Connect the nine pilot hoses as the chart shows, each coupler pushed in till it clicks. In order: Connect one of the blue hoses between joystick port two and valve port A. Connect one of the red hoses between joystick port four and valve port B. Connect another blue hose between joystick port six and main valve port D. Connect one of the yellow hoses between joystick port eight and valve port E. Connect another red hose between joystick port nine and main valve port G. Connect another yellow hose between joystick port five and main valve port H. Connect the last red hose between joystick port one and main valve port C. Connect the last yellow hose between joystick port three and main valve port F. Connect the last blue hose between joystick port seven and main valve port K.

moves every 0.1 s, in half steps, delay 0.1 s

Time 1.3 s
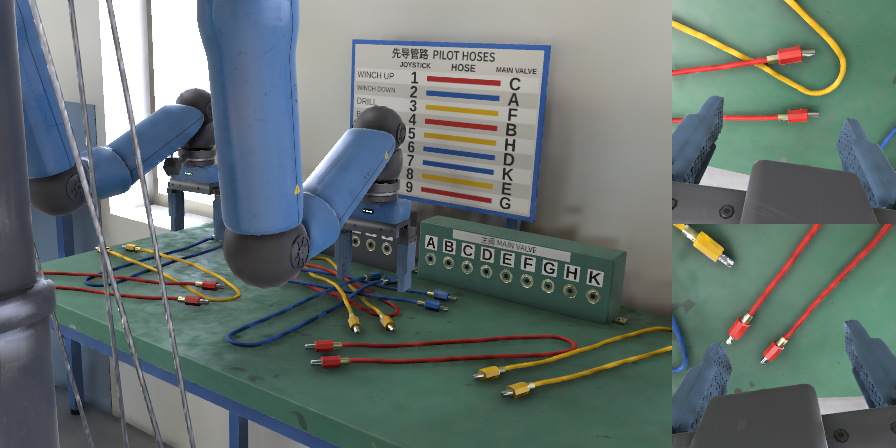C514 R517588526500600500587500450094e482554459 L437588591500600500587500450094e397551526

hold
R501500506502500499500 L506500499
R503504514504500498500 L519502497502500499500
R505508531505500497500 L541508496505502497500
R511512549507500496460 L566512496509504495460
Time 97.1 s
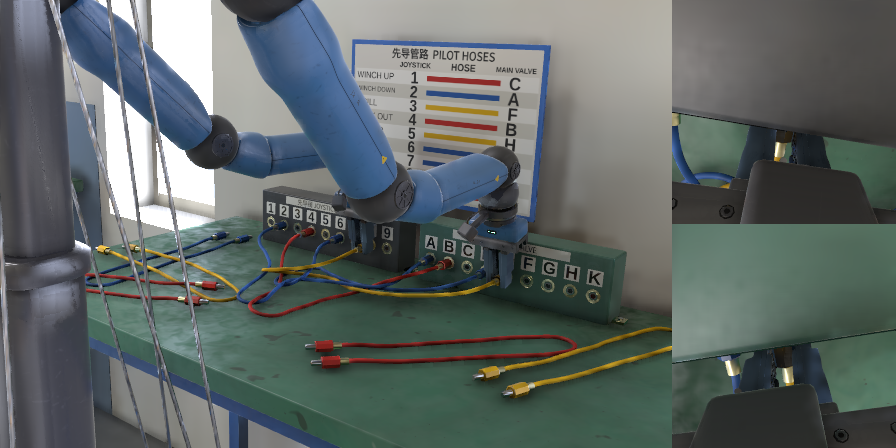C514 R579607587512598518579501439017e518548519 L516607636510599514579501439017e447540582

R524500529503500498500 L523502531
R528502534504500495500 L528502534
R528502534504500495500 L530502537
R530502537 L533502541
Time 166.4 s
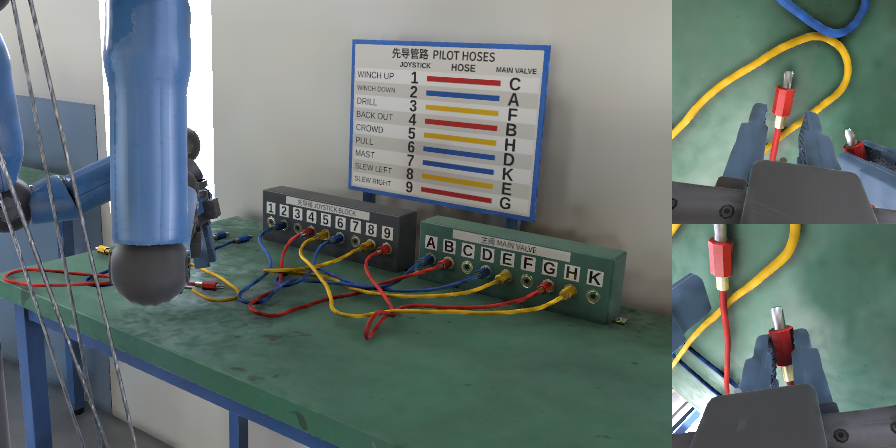C514 R427610579486588546519548414017e444566473 L439607597522598496483500401028e359568562

L503538500498500491500
L500536500
L500532500
L500522500
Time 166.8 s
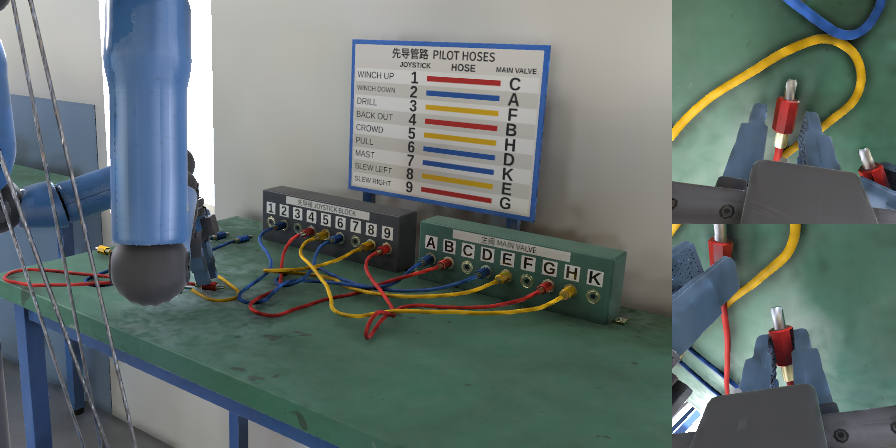C514 R427610579486588546519548414017e444566473 L440615597525597496483500401028e356569560

L500514500
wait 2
L499502498500500500472
hold
L499504498
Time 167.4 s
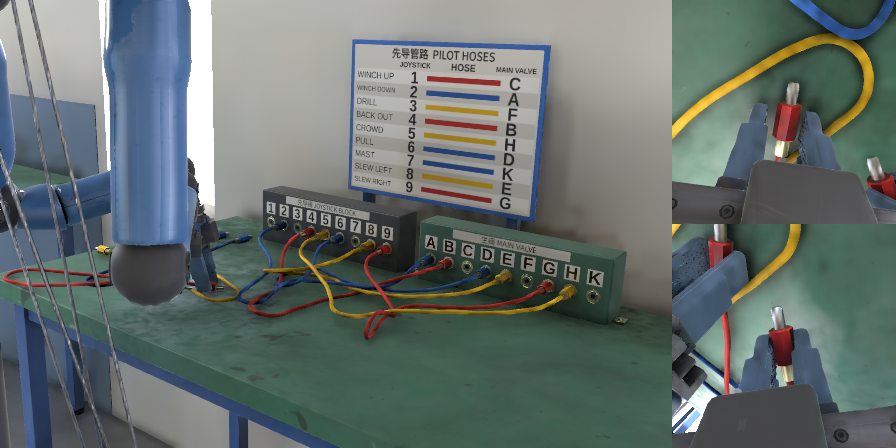C514 R427610579486588546519548414017e444566473 L440616597526597496483500401028e356569560

hold
hold
hold
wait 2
R500490500 L494502502
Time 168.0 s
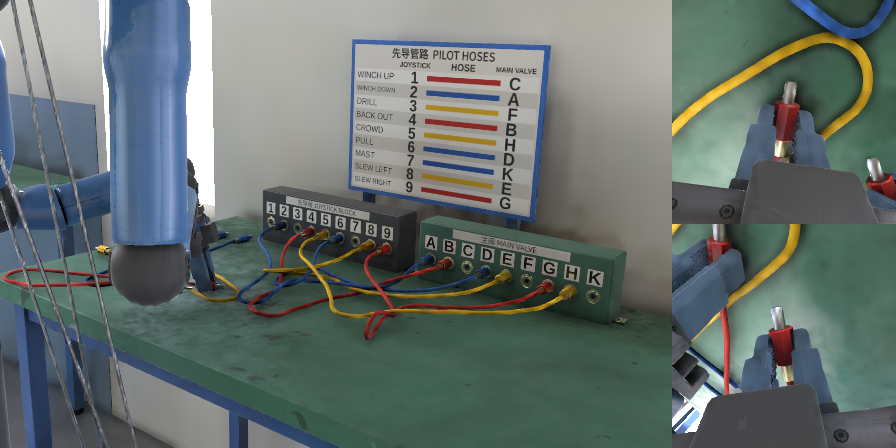C514 R427610579486588546519548414017e444566473 L440617597526597496483500401017e356569560

R502480499 L488500504
R503470500 L478498504
R508464501499498498500 L469490505
R524458502498496497500 L469470505
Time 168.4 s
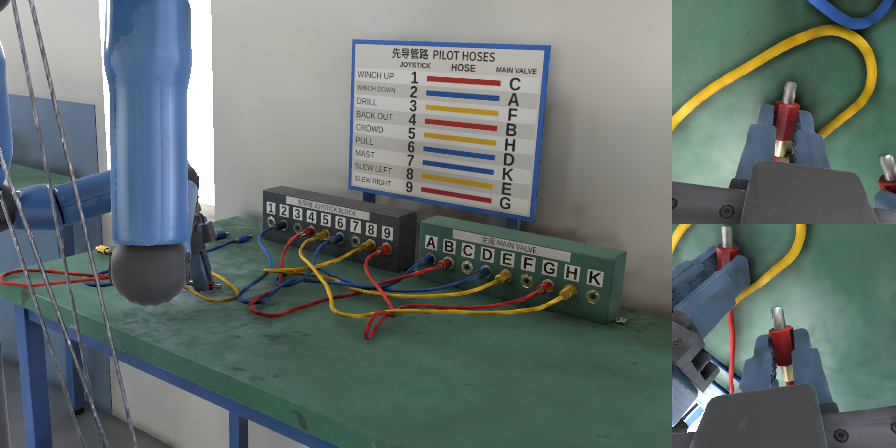C514 R428605579486588546519548414017e444566474 L436616598525597496483500401017e353568558

R541452502495494496500 L476452505
R561444502494492495500 L487430502
R578438505492490493500 L496414501
R588440505491488492500 L501408504
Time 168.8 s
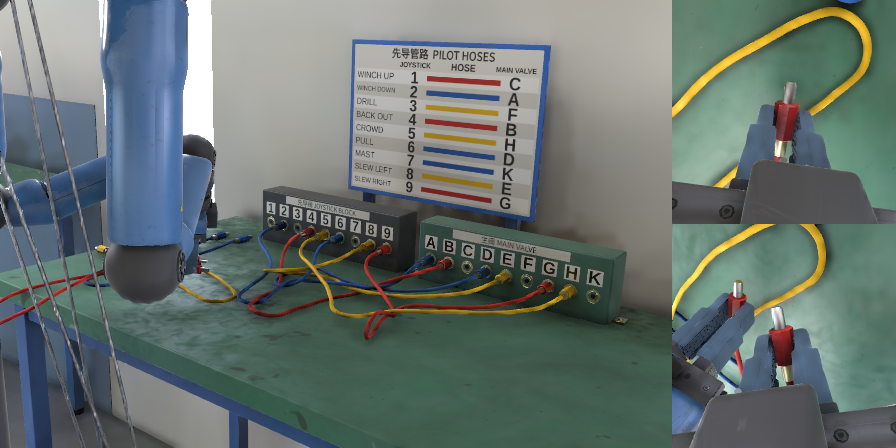C514 R439593580487590542525544414017e440568482 L432604598526597496483500401017e353568559

R594450506491488492500 L504412512500496500500
R599466507492488489500 L508426531500486497500
R604478506491486487500 L515444554501474494500
R606490506491486487500 L521466579500464497500
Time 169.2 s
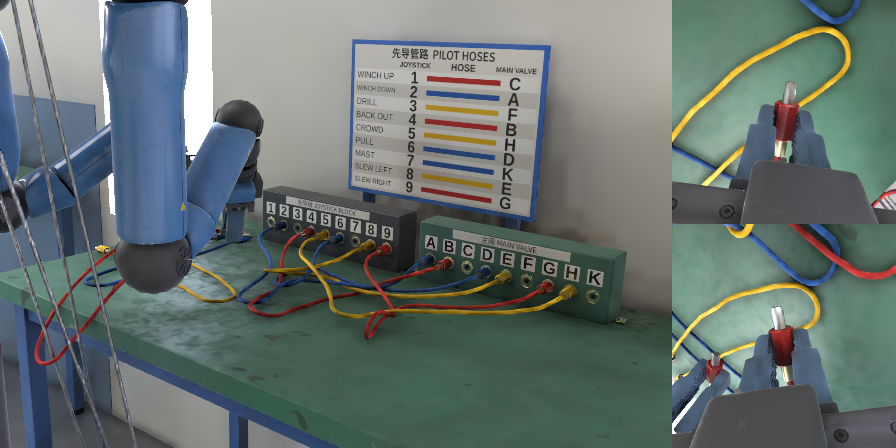C514 R460584581490593535537536414017e443569497 L433586603528596498491501400017e361568564

R612498507491486487500 L524486597500456503500
R615500507494484485500 L525496608500452503500
R615500507495484484500 L525498611500450503500
R613500509495486484500 L523498609498450501500
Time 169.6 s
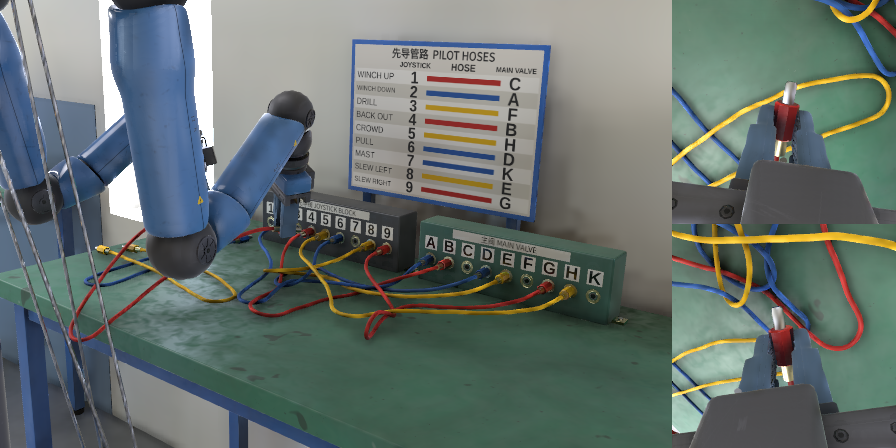C514 R484583582495596529550528418017e451567508 L438583625526596507525500403017e373566576

R613500509494484485500 L523498609500450500500
R612500507491484484500 L523498609503450500500
R612498507492484486500 L525500608503450500500
R613498509492484486500 L525508601502454499500
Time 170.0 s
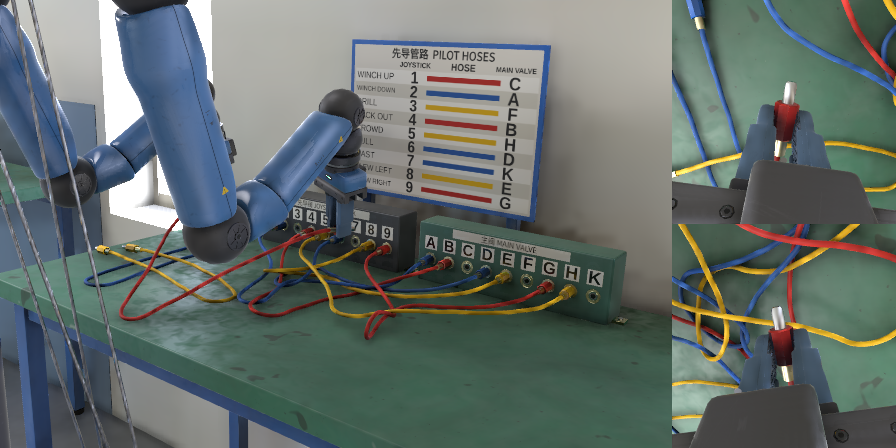C514 R509583584503597524562517423017e463563518 L443583650521597515560500420017e383560590

R613500509494482485500 L525516591502462499500
R612498507495482484500 L525532574500474500500
R610498508498484484500 L526548555500484500500
R603506511499484486500 L525562541502492499500
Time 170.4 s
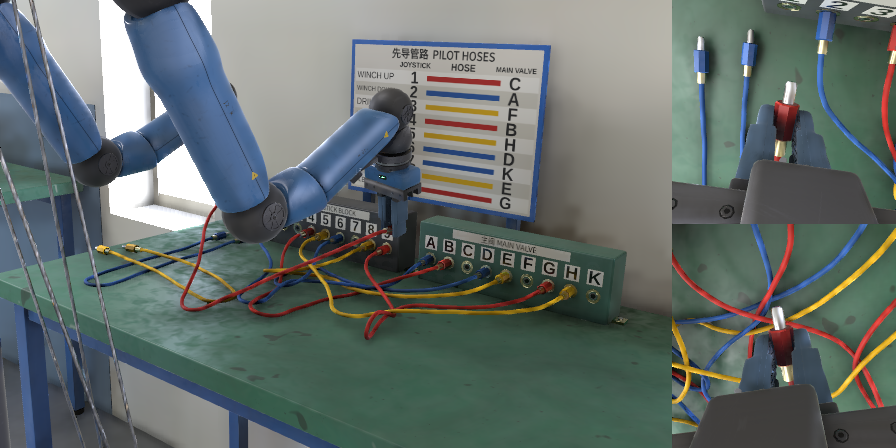C514 R534583586510597521573507432017e476557525 L449588669516597519578500437017e390553599

R592516514498486487500 L524570532
R573532521499490488500 L521564525
R552548526500494493500 L518552521
R537562530 L512536513
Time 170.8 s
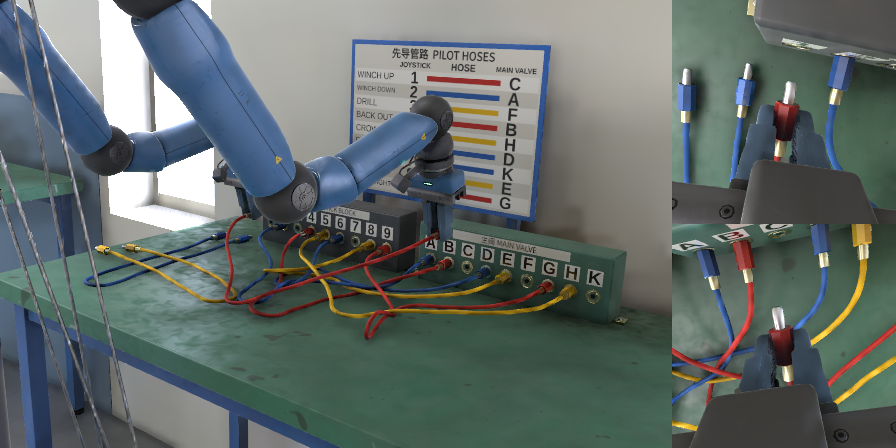C514 R553588589516597521579500439017e484551529 L454602676516597520580500439017e393549604

R526568533 L506518505
R520564530 L503508500
R515552524
R509534516
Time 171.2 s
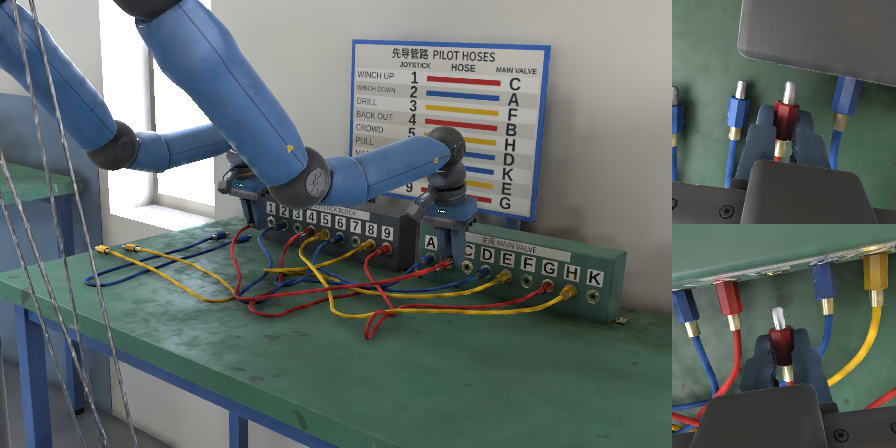C514 R559602595516596521579500439017e488546533 L455606677516596521579500439017e394548604

R503518510
R499508506
R498502501
hold
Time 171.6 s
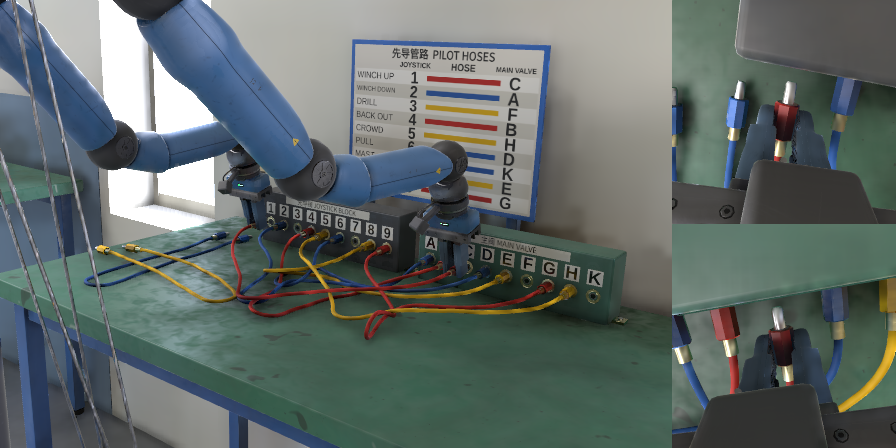C514 R560606597516596521579500439017e489545534 L455606677516596521579500439017e394548604

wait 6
L502500499
R503500500 L503500500
R504502502 L505498504
R505500504 L505498506
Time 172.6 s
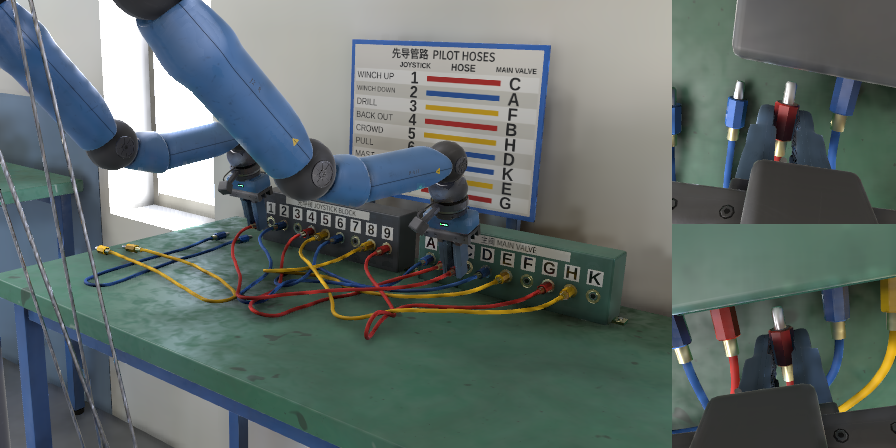C514 R560606597516596521579500439017e489545534 L456607677516597521579500439017e394548605

R508500507 L506500508
R509498508 L506500508
R507500510 L508498511
R509500513 L509498513
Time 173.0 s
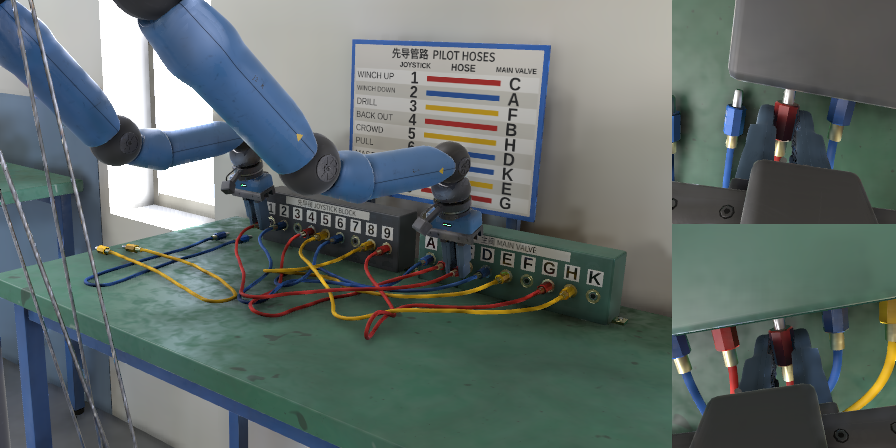C514 R562606599516596521579500439017e491542536 L457607679516597521579500439017e396545607

R513498518502500499500 L512500516502500499500
R515500521 L517500520503502498500
R523500531503500498500 L523500528
R528500534505500496500 L529502533505500496500
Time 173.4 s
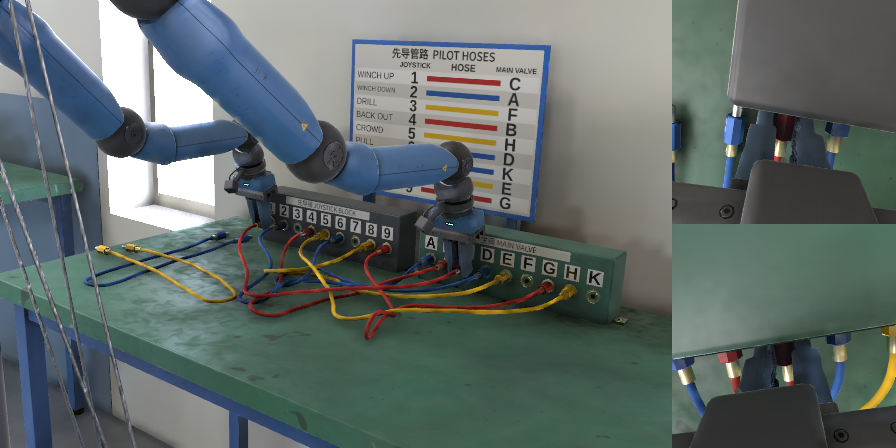C514 R563606601516597521579500439017e495536540 L459607681516597521579500439017e399541610

R529502536 L530502535505500496500
R531502539 L533502538
R531502539504500495500 L533502538505502496500
R528500534502500496500 L532502536505502496500
